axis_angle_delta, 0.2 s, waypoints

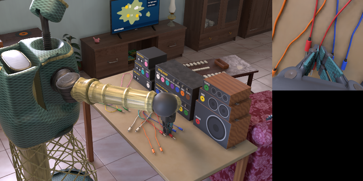R 615 -374 17, 0 -1 -100, 100 -5 0, 6. Base. Camera -526 -1670 1350, 49 70 -52, 83 -56 1

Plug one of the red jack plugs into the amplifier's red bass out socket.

position: 0.0 0.0 -0.3; rotation: -0.99 -0.05 -0.11 0.1; gripper: 0.7
base: 0.0 0.0 0.0
